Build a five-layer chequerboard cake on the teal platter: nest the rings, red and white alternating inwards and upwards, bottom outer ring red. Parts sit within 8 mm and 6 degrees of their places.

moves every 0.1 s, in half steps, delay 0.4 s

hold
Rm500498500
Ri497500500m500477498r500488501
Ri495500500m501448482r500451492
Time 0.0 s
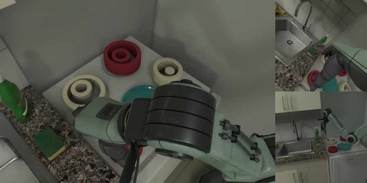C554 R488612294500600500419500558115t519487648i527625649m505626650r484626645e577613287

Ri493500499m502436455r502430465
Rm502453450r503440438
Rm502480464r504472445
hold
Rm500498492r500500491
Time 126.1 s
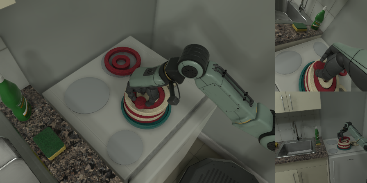C554 R512657359499600499409499541019t519530649i520583650m508552582r487550573e611642319

R505502509
hold
hold
R500506500
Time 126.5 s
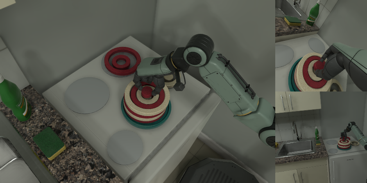C554 R517659368499600500409499542019t519530649i520583650m508552582r487550573e612642321

R502514499t500503499i500496499
R502518499t500501500i500499500
R500514500t500499500i500501500
R500510500
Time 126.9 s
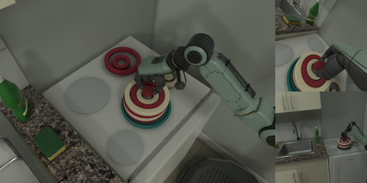C554 R517660369499600500409499542019t519530649i520583650m508552582r487550573e612642321

Rt500499500i500501500
R500502500t500499500i500501500
R500502500t500497500i500503500
Rt500493500i500507500m500500502r500499502
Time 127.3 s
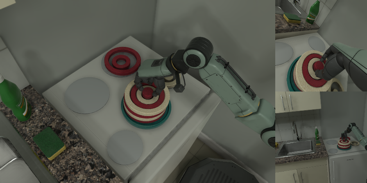C554 R517663369499600500409499542021t519529649i520584650m508552582r487550573e614642320

Rm500500505r500499504
Rm500500506r500499505
Rm500500505r500500504
R500498500499500498500r500500503
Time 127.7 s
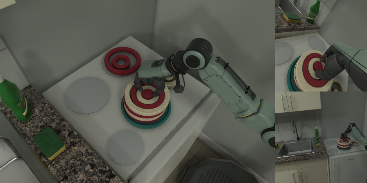C554 R517664369499600500409499542025t519525649i520588650m508552582r487550573e614642320

R500492500498500496500
R501484502497500495500m499500501
R507482501496500493500r500500501
R514484497498500492500
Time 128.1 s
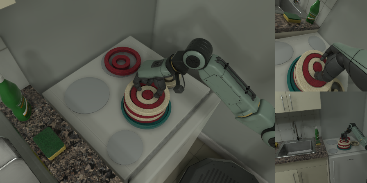C554 R517664369500600500409500542032t519521649i520592650m508552588r487549578e614642320

R522490495498500492500
R524496494497500495500
R519504497498500496500
R511510499
